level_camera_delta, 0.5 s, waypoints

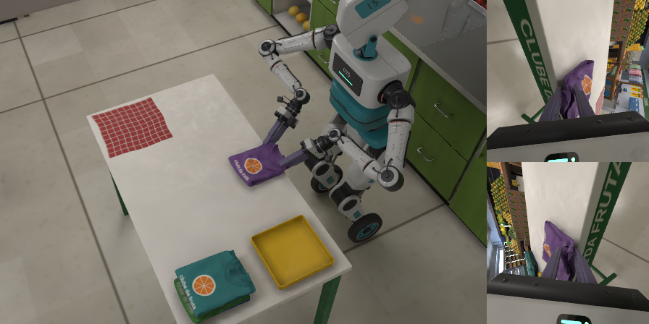R 103 1724 1539, -58 57 -58, 52 81 26, 32. L 168 1723 1413, -82 56 -12, -52 -81 -26, 32. Base. Camera 2557, 0 77 64, 100 1 0

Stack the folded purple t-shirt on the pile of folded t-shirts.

R506509503500500499484 L505509502500500500484 B500500500
